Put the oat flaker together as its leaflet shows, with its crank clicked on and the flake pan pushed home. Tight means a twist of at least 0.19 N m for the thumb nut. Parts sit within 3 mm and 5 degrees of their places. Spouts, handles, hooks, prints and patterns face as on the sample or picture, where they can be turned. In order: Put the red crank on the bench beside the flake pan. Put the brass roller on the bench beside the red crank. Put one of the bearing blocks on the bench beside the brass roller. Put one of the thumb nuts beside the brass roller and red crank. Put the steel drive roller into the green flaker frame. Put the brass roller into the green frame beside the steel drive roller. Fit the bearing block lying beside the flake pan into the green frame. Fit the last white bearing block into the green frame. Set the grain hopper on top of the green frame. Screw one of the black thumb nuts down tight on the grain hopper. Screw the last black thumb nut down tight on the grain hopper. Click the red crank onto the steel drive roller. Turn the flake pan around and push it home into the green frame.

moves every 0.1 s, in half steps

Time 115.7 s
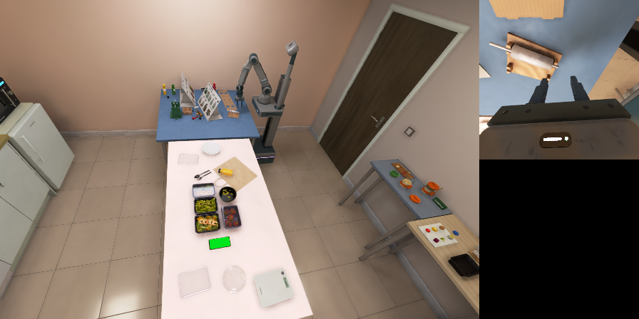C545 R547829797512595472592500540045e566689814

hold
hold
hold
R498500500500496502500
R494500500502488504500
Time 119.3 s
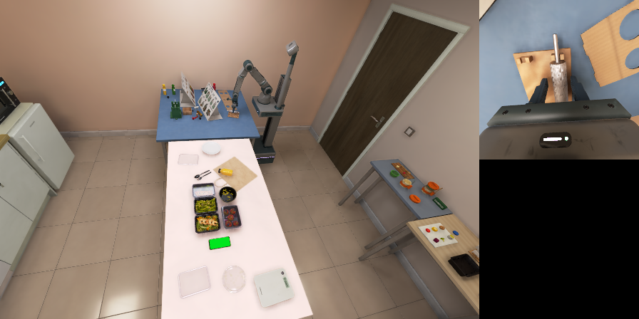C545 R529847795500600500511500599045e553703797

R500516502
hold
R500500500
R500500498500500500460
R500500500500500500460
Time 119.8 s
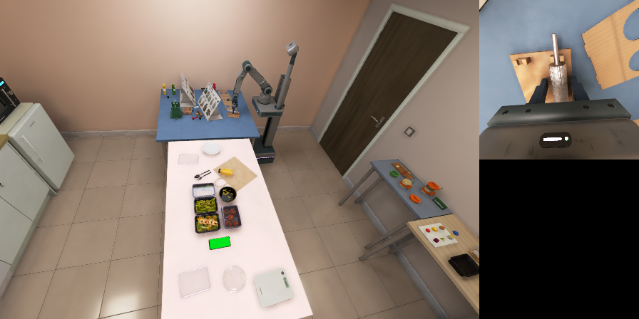C545 R529849795500600500511500599043e551705797

R500500500500500500460
R500500500500500500490
R500500500500500500490
R500500500500500500490
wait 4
R500484500
R500466500
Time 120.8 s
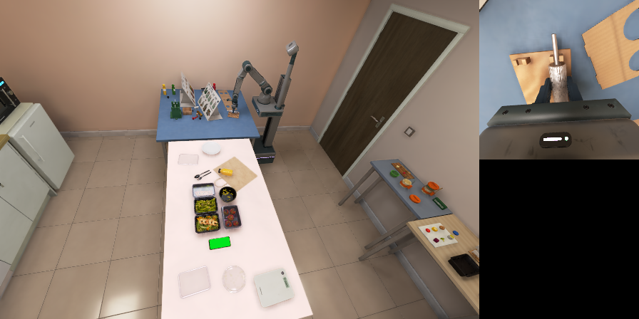C545 R529848795500600500511500599030e552704797

R500444500
R500428500
R500414500
R500404500
R500398500
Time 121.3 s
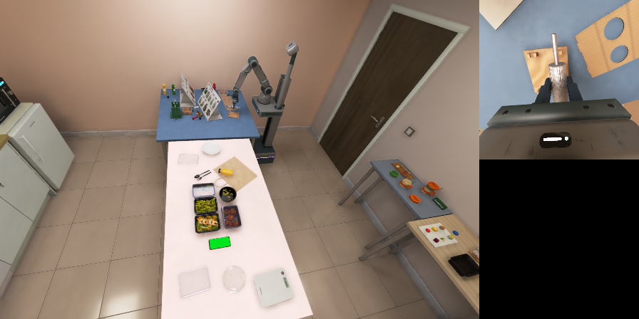C545 R529829795499600500510500599030e567691798

R500394500
R500394500
R500396500
R500402500
R500412500
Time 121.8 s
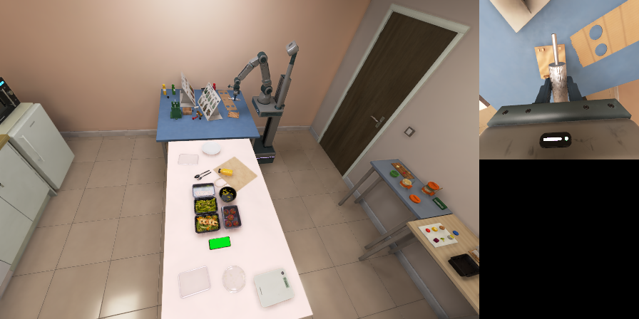C545 R529803795499600500510500599030e588679804

R500432500
R500456500
R500478500
hold
hold
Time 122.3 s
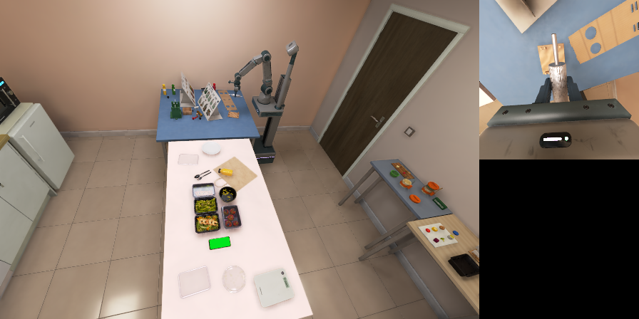C545 R529792795499600500510500599030e596676806

hold
B497500497
B489500491
B482500484
B484500485
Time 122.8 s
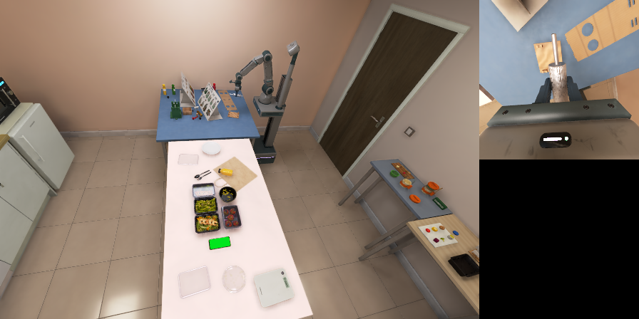C545 R533792799500600500513500599030e599676808

B490500492
B487500500
B476500502
B461500502
B449500501
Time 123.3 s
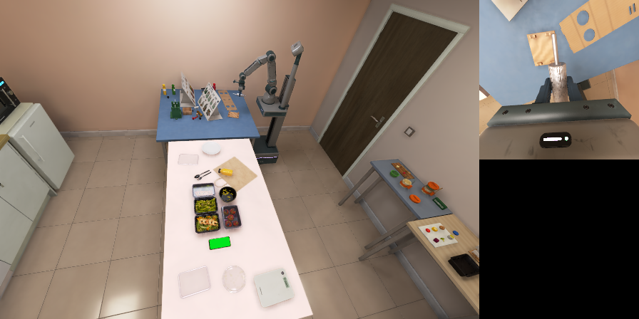C545 R542792802500600500514500599030e609676811

B440500500
B435500500
R502498500 B434500500
B435500500
B440500500
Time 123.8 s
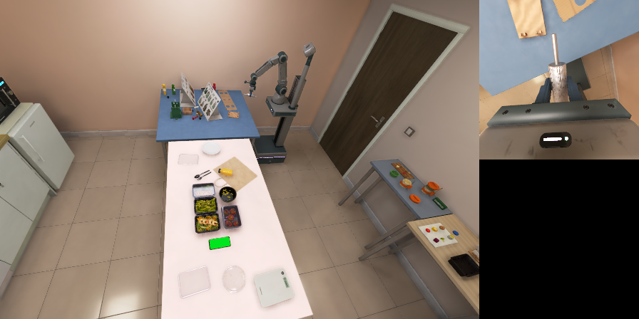C545 R577792808499600500514500599030e641676817

B448500500
B459500500
B472500500
B486500500
B497500502
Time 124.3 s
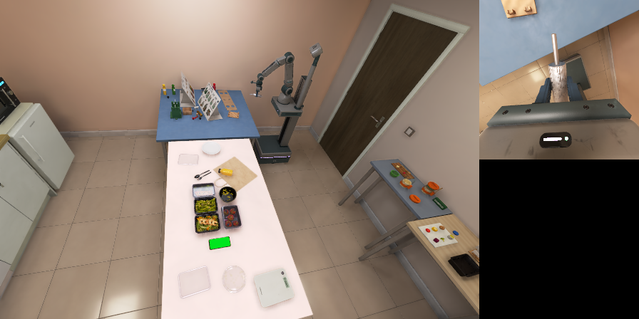C545 R593792811499600500514500599030e660676821

B501500507
B501500515
B500500523
B500500531
R500498498 B500500537
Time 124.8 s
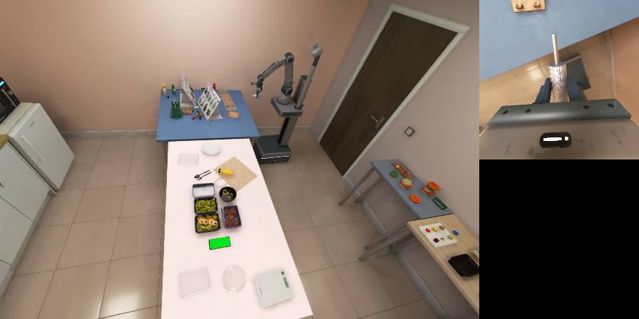C545 R594792804499600500507500600030e660676818

B500500544
B500500549
B500500555
B500500560
B500500566
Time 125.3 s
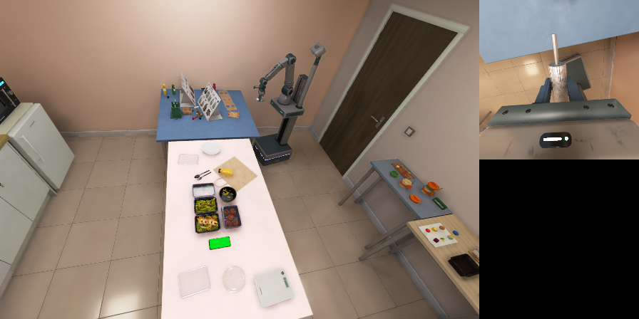C545 R601792784499600500488500599030e663676811

B500500571
B500500576
R500498498 B500500580
B500500583
B500500585
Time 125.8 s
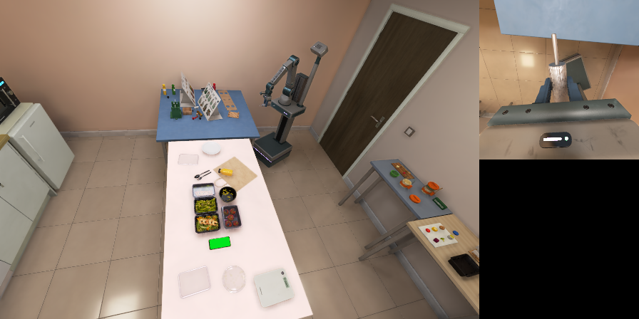C545 R618792759499600500461500592030e670676802

B500500588
B500500590
B500500591
B500500591
B500500591
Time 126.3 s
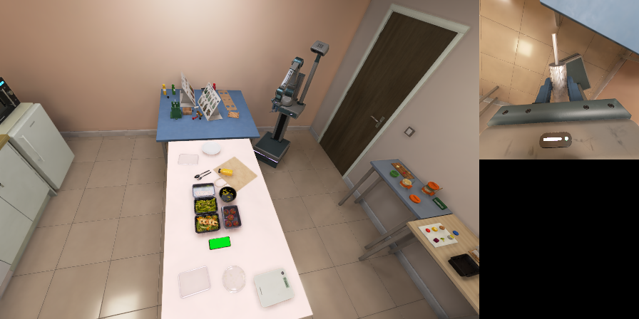C545 R645792738499600500434500575030e680676795

B500500590
B500500589
B500500587
B500500584
B500500581
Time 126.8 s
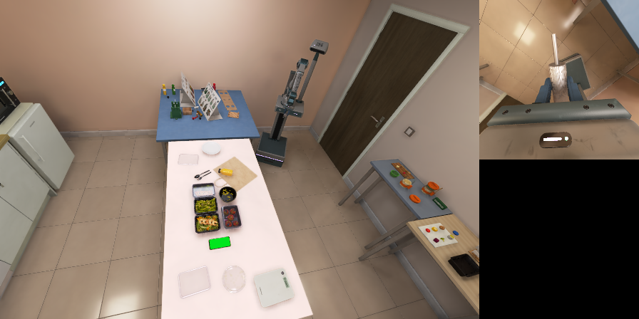C545 R676792726500600500414500552030e692676791

B500500577
B500500573
B500500568
B500500563
R498498501 B500500558
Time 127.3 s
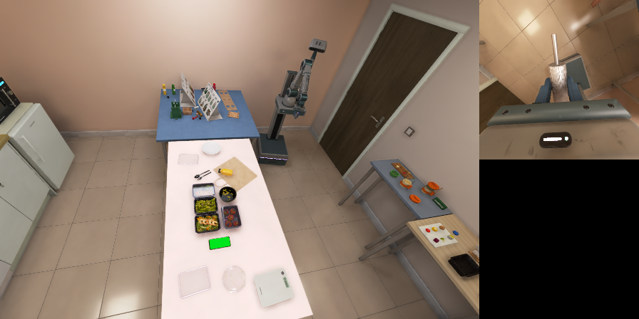C545 R703792723500600500404500529030e703676790

B500500551
B500500545
B500500538
B500500532
B500500525
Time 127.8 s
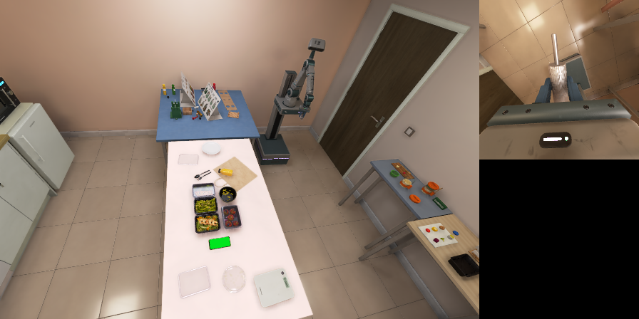C545 R718792725500600499401500515030e709676792

R498498500 B500500518
B500500511
hold
hold
hold
B501500500
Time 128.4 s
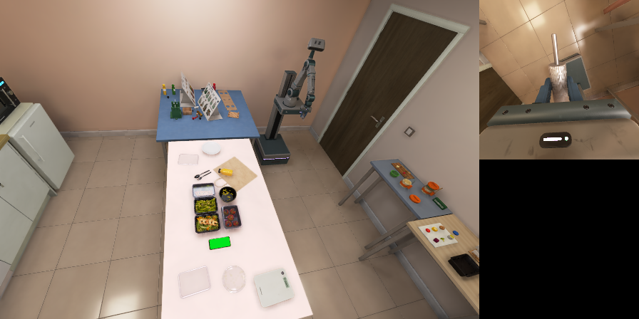C545 R721792725500600499401500512030e711676792

B503500500
B508500500
B515500499
B521500499
B526500499
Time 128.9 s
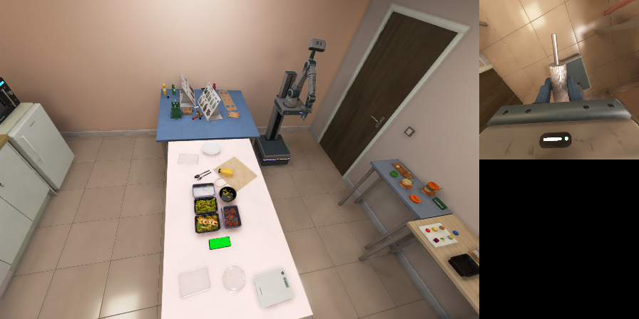C545 R722792720500600499401500513030e712676787

B531500499
B537500499
B542500498
B547500498
B551500498
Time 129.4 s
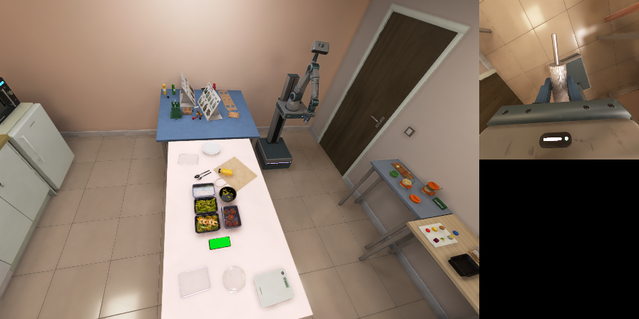C545 R725792701500600499401500513030e715676768

B556500498
B559500497
B563500497
B566500497
B570500497
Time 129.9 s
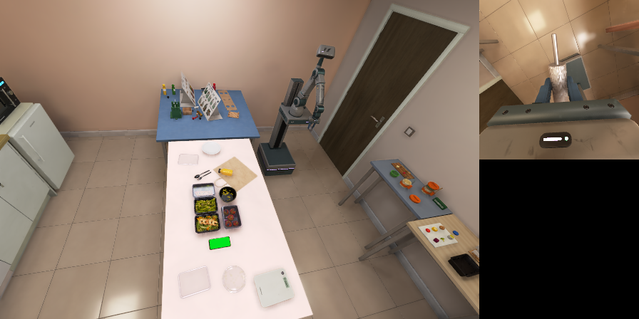C545 R730792671500600499401500514030e721676737

B572500497
B574500497
B576499497
B578499497
B579499497
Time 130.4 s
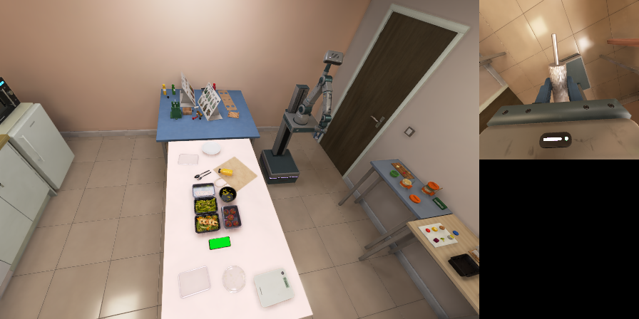C545 R736792633500600499401500515030e728676700

B579500499
B579500499
B579500498
B578500497
B577500497
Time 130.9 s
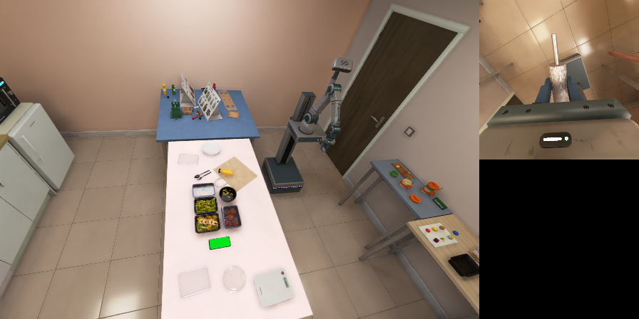C545 R743792593500600500401500516030e735676660

B575500497
B573500497
B571499497
B568499497
B565500498
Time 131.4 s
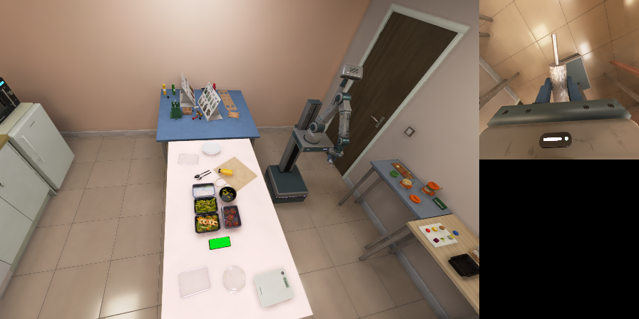C545 R747792556500600500401500517030e740676623

B561500500
B558500499
B553500498
B549500498
B544500498
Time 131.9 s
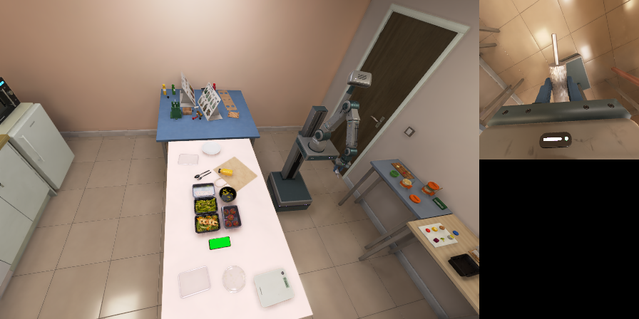C545 R752792527500600500402500517030e745676594

B539500498
B534500498
B529500499
B524500499
B518500499
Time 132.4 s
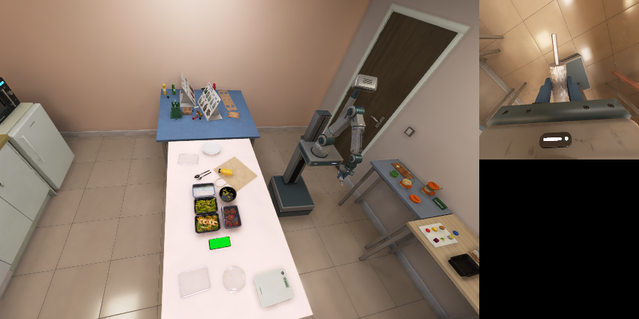C545 R754792510500600500402500518030e747676577

B512500499
B506500500
B503500500
B505500500
B511500500
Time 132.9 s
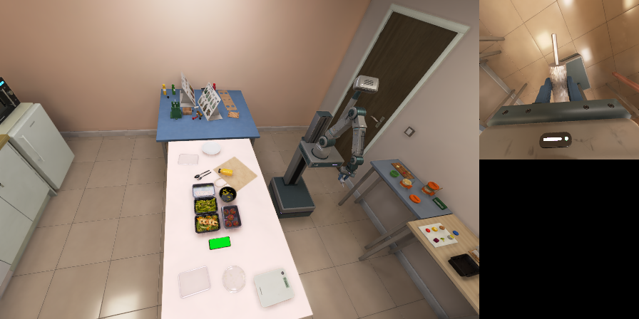C545 R754792507500600499402500518030e748676573

B517500500
B523500499
B528500499
B534500499
B539500498
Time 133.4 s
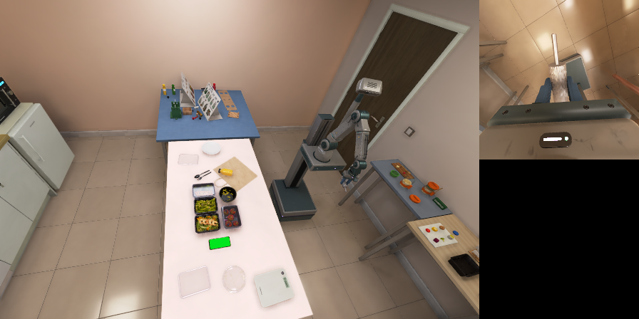C545 R756792495500600499402500518030e750676561

B544500498
B548500498
B553500498
B557500498
B561499497
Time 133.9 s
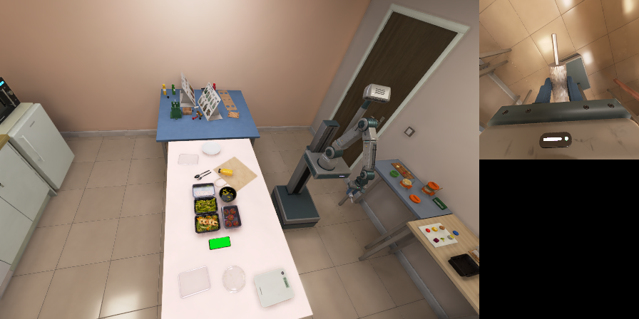C545 R759792469500600499402500519030e753676536

B564499497
B568499498
B571500500
B573500499
B575500498
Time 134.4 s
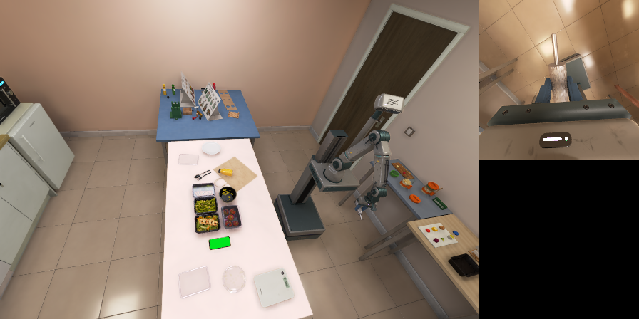C545 R763792434500600500402500520030e757676501

B577500497
B578500497
B578500497
B579499496
B579499496
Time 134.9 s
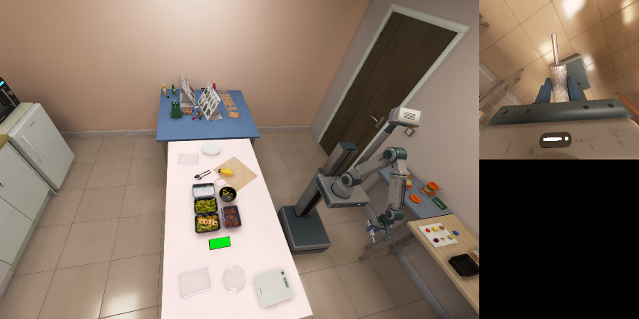C545 R767792395500600499402500521030e762676462

B579499497
B577500500
B576500499
B574500498
B573500497
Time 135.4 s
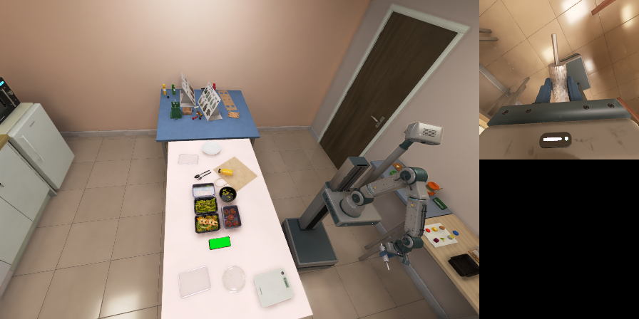C545 R770792355500600500402500522030e766676422

B570500497
B567500497
B563500497
B560500497
B556500498
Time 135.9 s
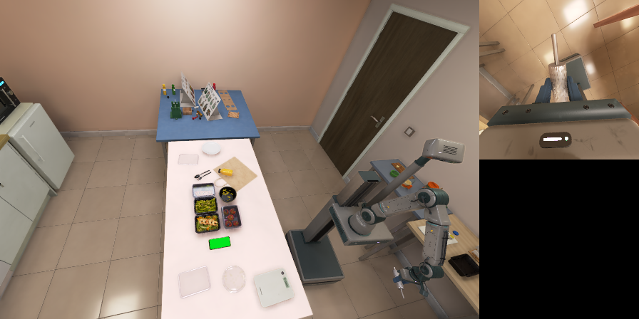C545 R773792321500600500403500523030e770676388

B552500498
B547500498
B542500498
B537500498
B532500499
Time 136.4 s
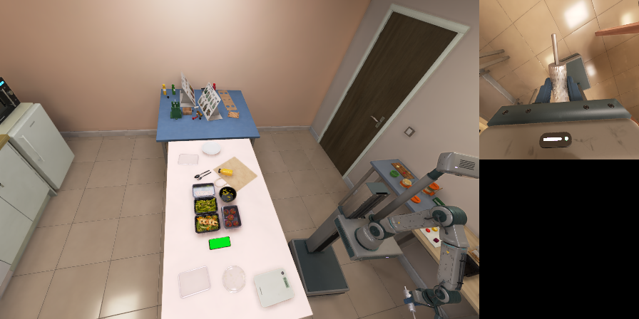C545 R774792299500600500403500523030e772676365

B527500499
B521500500
B515500500
B510500500
hold
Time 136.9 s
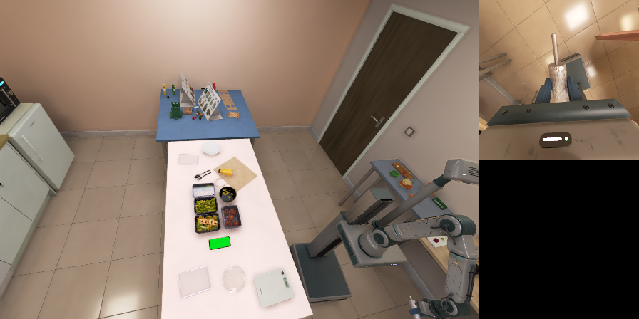C545 R775792288500600500403500523030e773676355

hold
hold
hold
hold
B501500501
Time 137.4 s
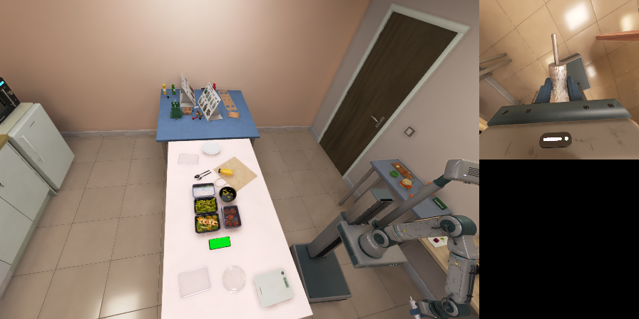C545 R775792287500600500403500523030e773676355

B506500511
B515500529
B524501548
R504500497 B528502556
B526501552
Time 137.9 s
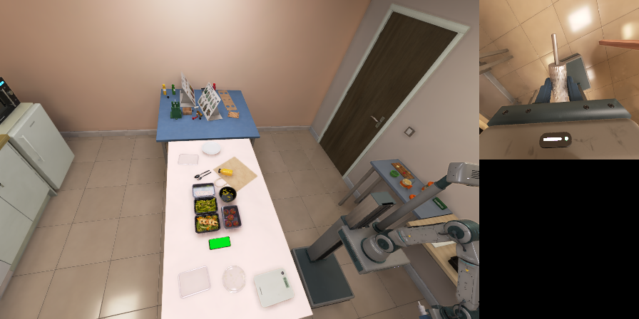C545 R788792281500600500401500513030e778676348

B519501535
B510500515
R496496502 B512500502
B524500497
B539500497
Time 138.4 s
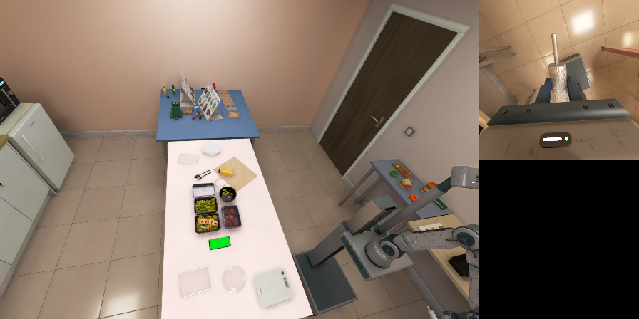C545 R797792275500600499400500506030e783676340

B543500498
B536500499
B519500500
B506500499
B503500496
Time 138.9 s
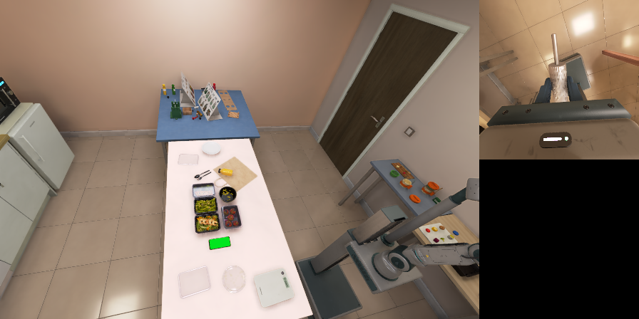C545 R801792259500600500400500507030e787676326

B508500492
B515500487
B520500483
B525500479
B529499475
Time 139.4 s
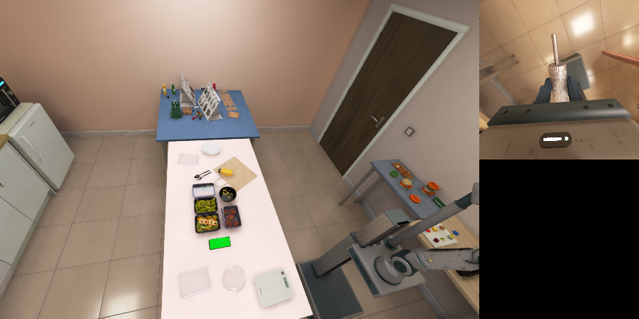C545 R798792251500600499401500511030e787676318

R500500498 B533499471
B537499468
B541499467
B546499462
R498498498 B550498458
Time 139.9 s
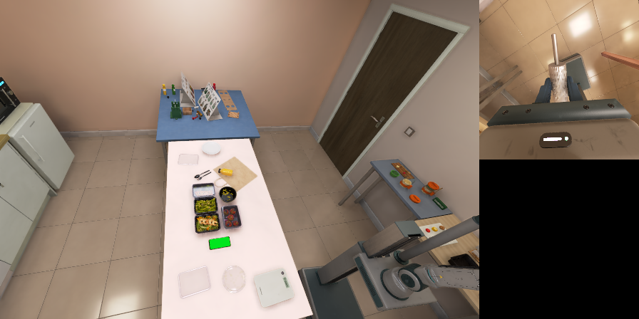C545 R790792233500600499402500521030e785676297

B553498454
B556497452
B559497450
B563497448
B566497446
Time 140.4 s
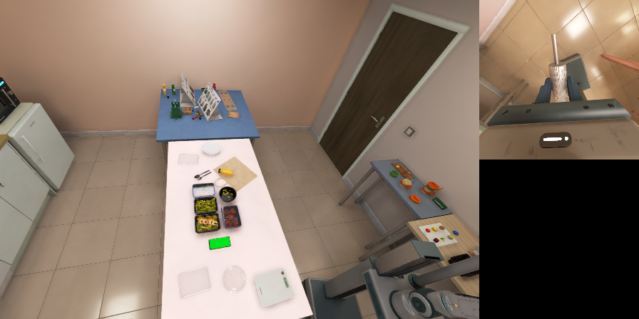C545 R772792204500600499407500537030e779676267

B568496443
B570496440
B572496440
B575496440
B576495436
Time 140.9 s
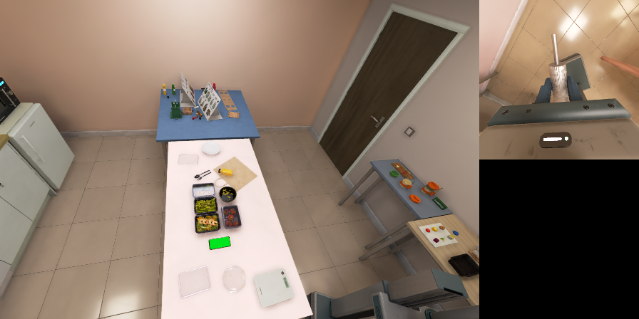C545 R741792169499600500418500558030e764676232

B578495434
B578495434
B579495435
B580495434
B580495434
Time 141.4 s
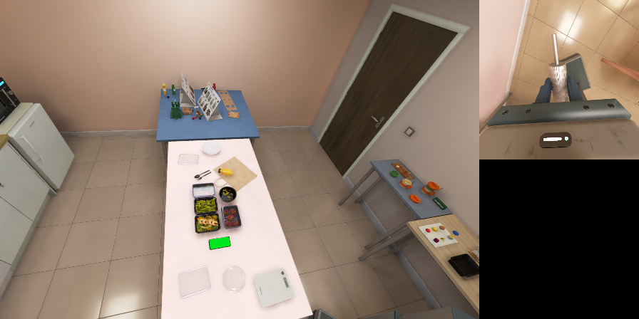C545 R702792142499600500434500575030e739676198

B580495434
B580494433
B579494434
B578495436
B577495439
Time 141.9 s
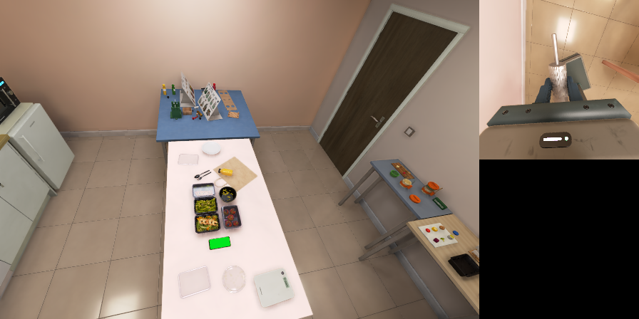C545 R656792125500600500454500589030e706676171

B576495439
B574495438
B572495441
B569495443
B567496445
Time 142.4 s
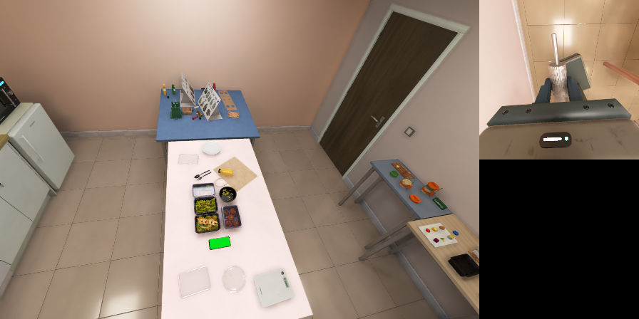C545 R612792119499600500475500597030e670676153

B564496449
B562496451
B558496453
B555497458
B551498462
